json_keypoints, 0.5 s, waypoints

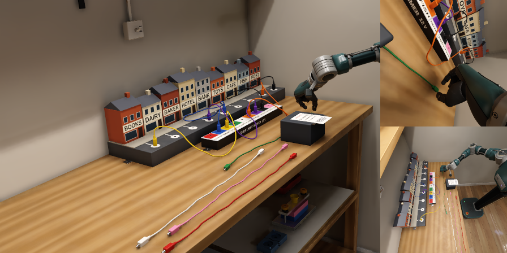R 550 -369 43, -4 -49 -87, 100 -8 0, 12, tips 15 28 125, 15 66 125, 6 43 74, -10 40 66, -21 39 60. Base. Camera -160 1148 550, 62 -71 -32, -77 -64 -8
{"arm": {"points": [554.8, -310.1, 147.3, 534.1, -368.1, 43.0, 566.3, -370.6, 43.1], "thumb": [15.1, 27.5, 124.6], "index": [15.0, 66.1, 125.3], "middle": [6.4, 43.4, 74.5], "ring": [-9.8, 39.9, 66.5], "little": [-21.5, 39.1, 60.0]}, "base": [0.0, 0.0, 0.000]}

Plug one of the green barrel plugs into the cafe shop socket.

{"arm": {"points": [556.7, -323.4, 116.3, 536.5, -381.4, 12.0, 568.5, -383.9, 12.2], "thumb": [15.2, 27.3, 124.6], "index": [15.5, 66.2, 125.5], "middle": [6.4, 43.3, 74.5], "ring": [-9.9, 39.9, 66.5], "little": [-21.3, 39.1, 60.1]}, "base": [0.0, -0.1, 0.000]}
